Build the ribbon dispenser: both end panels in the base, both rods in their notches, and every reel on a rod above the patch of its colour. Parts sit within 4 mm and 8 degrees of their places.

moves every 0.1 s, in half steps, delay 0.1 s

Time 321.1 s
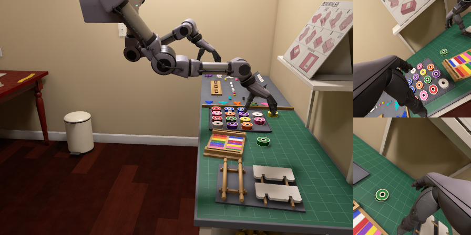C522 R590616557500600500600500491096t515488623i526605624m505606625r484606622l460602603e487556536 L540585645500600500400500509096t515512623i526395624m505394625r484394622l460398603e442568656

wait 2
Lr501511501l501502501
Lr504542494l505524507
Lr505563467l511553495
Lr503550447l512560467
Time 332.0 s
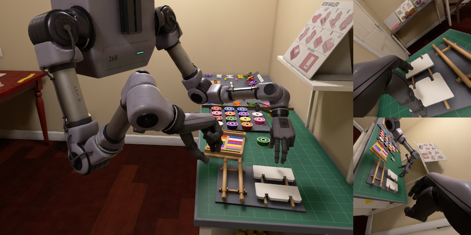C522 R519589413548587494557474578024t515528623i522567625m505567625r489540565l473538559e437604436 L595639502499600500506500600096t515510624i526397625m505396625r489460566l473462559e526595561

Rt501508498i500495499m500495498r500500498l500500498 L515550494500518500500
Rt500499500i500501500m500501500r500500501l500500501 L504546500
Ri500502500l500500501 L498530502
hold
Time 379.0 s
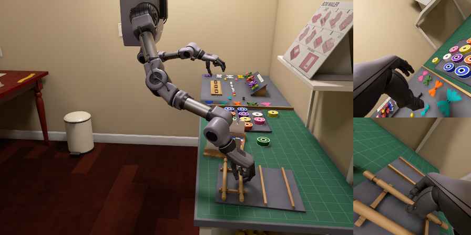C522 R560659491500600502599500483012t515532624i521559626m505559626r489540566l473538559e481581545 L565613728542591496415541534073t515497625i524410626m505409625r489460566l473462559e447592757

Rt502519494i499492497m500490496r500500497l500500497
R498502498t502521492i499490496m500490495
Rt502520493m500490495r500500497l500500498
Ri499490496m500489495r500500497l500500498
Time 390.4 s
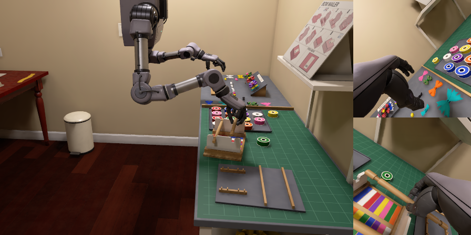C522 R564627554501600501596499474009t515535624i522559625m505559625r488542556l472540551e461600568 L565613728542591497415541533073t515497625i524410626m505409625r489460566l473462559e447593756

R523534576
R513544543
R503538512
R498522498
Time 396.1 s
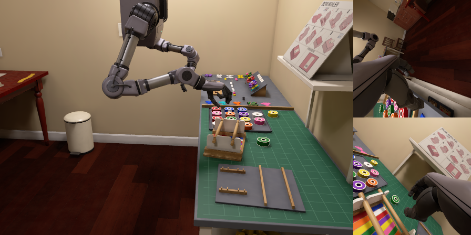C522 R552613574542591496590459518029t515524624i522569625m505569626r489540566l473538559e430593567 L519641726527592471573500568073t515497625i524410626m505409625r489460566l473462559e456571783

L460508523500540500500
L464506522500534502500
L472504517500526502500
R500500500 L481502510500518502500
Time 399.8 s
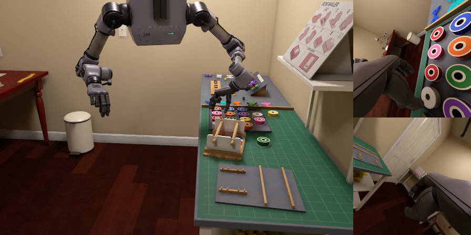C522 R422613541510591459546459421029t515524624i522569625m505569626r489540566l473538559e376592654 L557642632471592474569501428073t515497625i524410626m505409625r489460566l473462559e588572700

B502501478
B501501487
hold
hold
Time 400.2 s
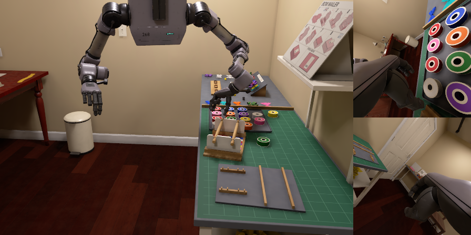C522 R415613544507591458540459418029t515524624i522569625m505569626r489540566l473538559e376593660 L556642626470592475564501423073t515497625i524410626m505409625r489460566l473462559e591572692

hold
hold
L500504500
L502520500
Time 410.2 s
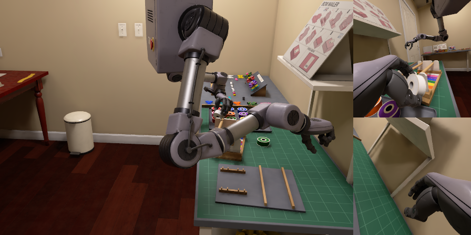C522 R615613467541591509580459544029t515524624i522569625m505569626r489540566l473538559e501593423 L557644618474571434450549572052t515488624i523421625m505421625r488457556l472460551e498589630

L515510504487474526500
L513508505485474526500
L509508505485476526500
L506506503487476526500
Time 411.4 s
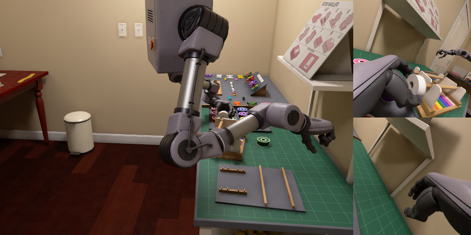C522 R615613467541591509580459544029t515524624i522569625m505569626r489540566l473538559e501593423 L562647619483538409408526528052t515488624i523421625m505421625r488457556l472460551e499590629

L500500500500500500500
L498500496
L495500478
L491500461502502500500
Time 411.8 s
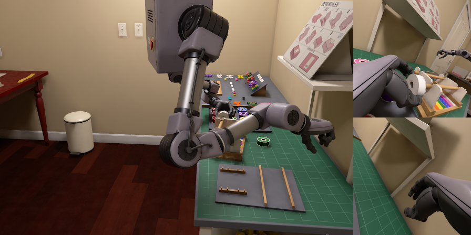C522 R615613467541591509580459544029t515524624i522569625m505569626r489540566l473538559e501593423 L562647619484538409407526528052t515488624i523421625m505421625r488457556l472460551e499590629

L489500457
L490498467
L493498473
L493494473502500500500
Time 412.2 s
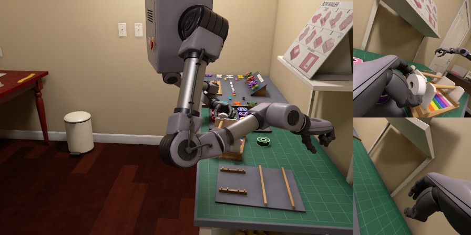C522 R615613467541591509580459544029t515524624i522569625m505569626r489540566l473538559e501593423 L560647611483539409408526529052t515488624i523421625m505421625r488457556l472460551e492591627

L493478477510498497500
L494460485517498494500
L495448493521500494500
L495442493523500493500
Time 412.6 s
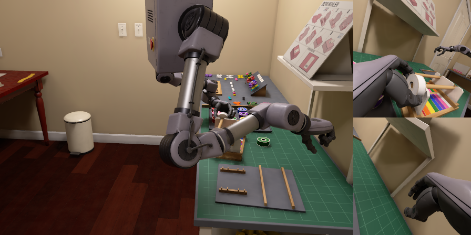C522 R615613467541591509580459544029t515524624i522569625m505569626r489540566l473538559e501593423 L559643607484545412408526530052t515488624i523421625m505421625r488457556l472460551e482589629

L497452488519500494500
L494462485515500494500
L495482478
L493496477
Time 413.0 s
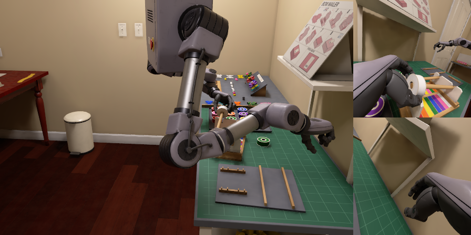C522 R615613467541591509580459544029t515524624i522569625m505569626r489540566l473538559e501593423 L558633605486558420409525534052t515488624i523421625m505421625r488457556l472460551e473580636

L494510479498500500500
L494514485496500500500
L499510492
L500504498
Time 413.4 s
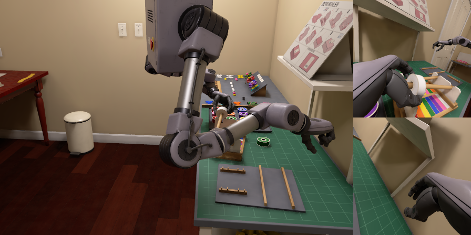C522 R615613467541591509580459544029t515524624i522569625m505569626r489540566l473538559e501593423 L557634600486558420409525534052t515488624i523421625m505421625r488457556l472460551e471580634

L500500500
Lm500509498
Lt501488499i500506500m500506498
L500502500t500496500i500502500m500502500
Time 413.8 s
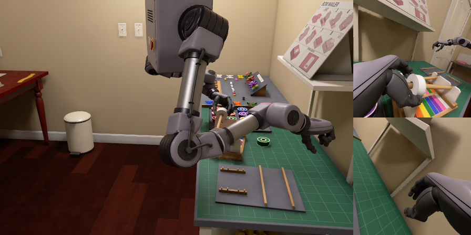C522 R615613467541591509580459544029t515524624i522569625m505569626r489540566l473538559e501593423 L557635600486557419409525534052t515488624i523421625m505422625r488457556l472460551e471581634

Lt500501500i500499500m500499500
hold
Li500499500m500499500
Lt500501500i500499500m500499500
L502500504t500503500i500497500m500497500
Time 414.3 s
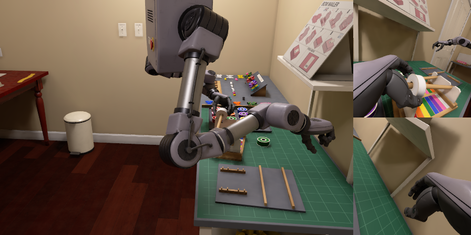C522 R615613467541591509580459544029t515524624i522569625m505569626r489540566l473538559e501593423 L557635600486557419409525534056t514490624i524420625m505420625r488457556l472460551e471581634

L509496529t500506500i501493500m500492500r500501503l500501502
L518490554502500500500t501508500i501491500m500490500r500502506l501502505
L536490564511504495500t501505500r500503507l500502506
L549496557523508487500t500502500r500501506l500501505
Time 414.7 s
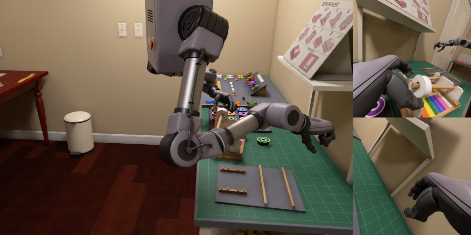C522 R615613467541591509580459544029t515524624i522569625m505569626r489540566l473538559e501593423 L559634605486558419409525534068t515496624i524413625m505412626r488459559l473461553e474580636

L555502540528510483500r500500504l500500504
L556504530532512480500t500499500i500499500
L553506524534512480500
L553506522534512480500r500500501
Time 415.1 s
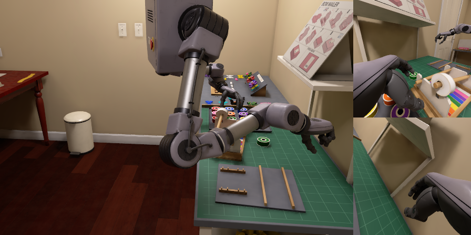C522 R615613467541591509580459544029t515524624i522569625m505569626r489540566l473538559e501593423 L571634616489575435416528546074t515498624i524410625m505409625r489460565l473462559e483583636

L555506522534512480500
L553506522534512480500
L553506522534512480500
L551506524534512480500
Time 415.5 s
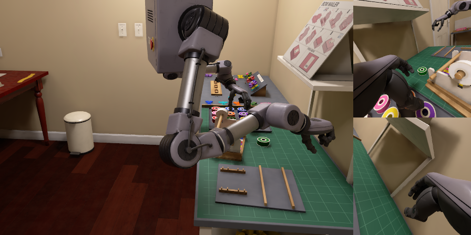C522 R615613467541591509580459544029t515524624i522569625m505569626r489540566l473538559e501593423 L581636621495588452424527558073t515497624i525409625m505409625r489460566l473462559e492587633

L553508524534512480500
L553508522534512480500
L553508522534510480500
L551508522534510480500
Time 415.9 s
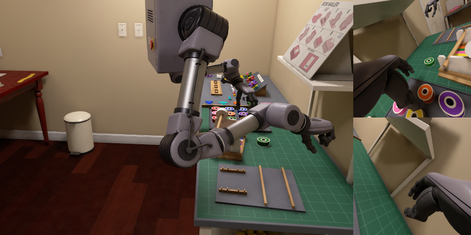C522 R615613467541591509580459544029t515524624i522569625m505569626r489540566l473538559e501593424 L594638627507597477434521572073t515497624i525409625m505409625r489460566l473462559e501590628

L551510522534512480500
L553510522534512480500
L553508522534512480500
L551512522534512480500
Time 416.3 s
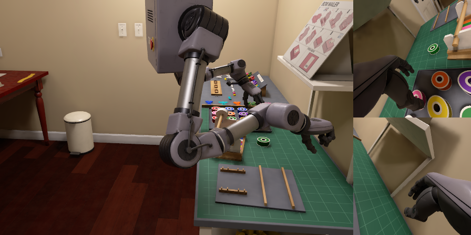C522 R615613467541591509580459544029t515524624i522569625m505569626r489540566l473538559e501593424 L603640632518598497442513580073t515497624i525409625m505409625r489460566l473462559e510593623

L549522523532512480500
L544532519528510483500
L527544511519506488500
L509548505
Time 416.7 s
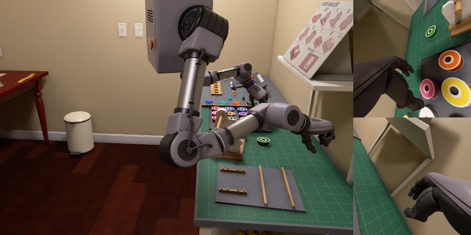C522 R615613467541591509580459544029t515524624i522569625m505569626r489540566l473538559e501593423 L615645638533593517450501587073t515497624i525409625m505409625r489460566l473462559e517594617

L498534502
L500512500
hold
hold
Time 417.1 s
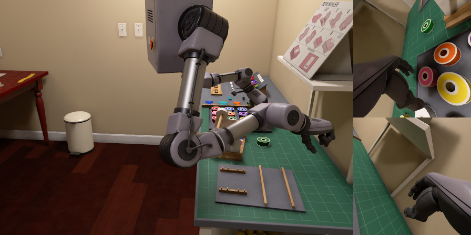C522 R615613467541591509580459544029t515524624i522569625m505569626r489540566l473538559e501593423 L616651638534592519451500587073t515497624i525409625m505409625r489460566l473462559e519595615

L495500494500508500500
L491500489500516500500
L486500482500524500500
L485500478500530500500
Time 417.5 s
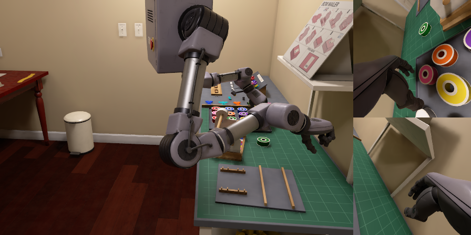C522 R615613467541591509580459544029t515524624i522569625m505569626r489540566l473538559e501593423 L614651637536592517457500590073t515497624i525409625m505409625r489460566l473462559e519595615

L483500476500532500500
L485498478500530500500
L488500483500524502500
L490500487500518502500
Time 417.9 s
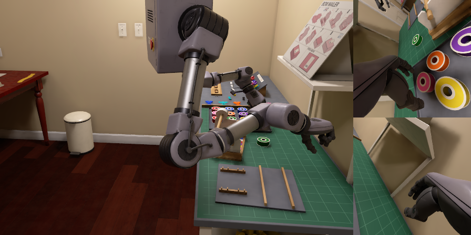C522 R615613467541591509580459544029t515524624i522569625m505569626r489540566l473538559e501593423 L611651632539592509477500597073t515497624i525409625m505409625r489460566l473462559e520595615

hold
hold
hold
hold
L500522498
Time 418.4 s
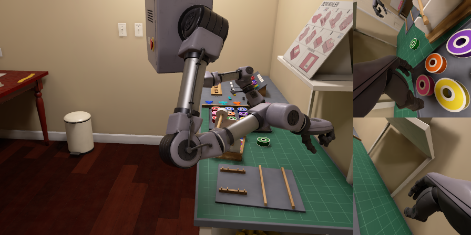C522 R615613467541591509580459544029t515524624i522569625m505569626r489540566l473538559e501593423 L610651630538592507483500599073t515497624i525409625m505409625r489460566l473462559e521594615

L500544496t500498500i500502500m500502500
L500552496t500494500i499505500m500505500
L500542498500502498500t500491500i499509500m500508500
L500526500t500489500i499510500m500510500
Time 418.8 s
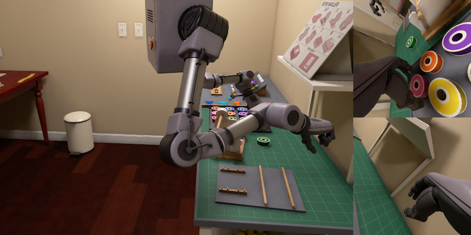C522 R615613467541591509580459544029t515524624i522569625m505569626r489540566l473538559e501593423 L610658630538592507483500599069t515495624i524411625m505411625r489460566l473462559e523595614

Lt500489500i499511500m500511500
Lt500498500i500501500m500501500
Lt501493500i500502500m500501499r500500499l500500499
Lt501487499i500504500m500503499r500500497l500500497
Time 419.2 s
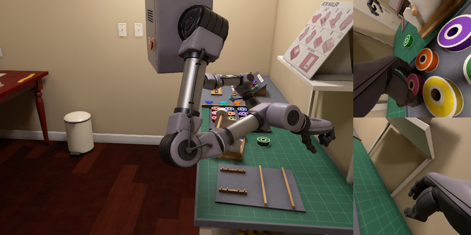C522 R615613467541591509580459544029t515524624i522569625m505569626r489540566l473538559e501593423 L610661630539592506484500599054t515488624i523420626m505420626r489460566l473462559e524594613

Lt501486499i500506500m500505499
L500496500t501485498i499509499m500508499r500500497l500500498
L500472500r500500497l500500498
L496442498498498502500l500500498
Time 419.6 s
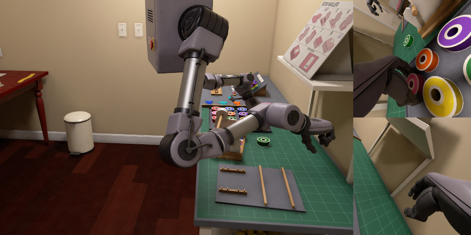C522 R615613467541591509580459544029t515524624i522569625m505569626r489540566l473538559e501593423 L610661630539592506484500599052t515486625i524419626m505419625r489460563l473462556e524594613

L481422496493494507500r500500497l500500498
L463420492485490512500
L444440486480488516500r500499497l500499498
L432464484474486521500
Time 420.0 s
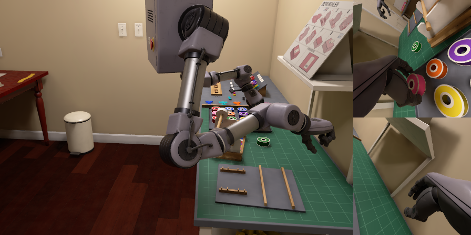C522 R615613467541591509580459544029t515524624i522569625m505569626r489540566l473538559e501593423 L607647629535594503480504598052t515486624i524420625m505420625r489460559l473462554e516595617

L425476482472482523500
L427478482470482524500r500499498l500499498
L434480483472482523500
L438482487470482524500
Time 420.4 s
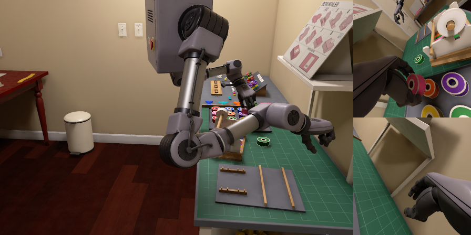C522 R615613467541591509580459544029t515524624i522569625m505569626r489540566l473538559e501593423 L594641625522597492469515594052t515486624i524420625m505420625r488459557l473461552e502593625

L444484488472482523500
L448486490472482523500
L452486489472482523500
L457488491472482523500
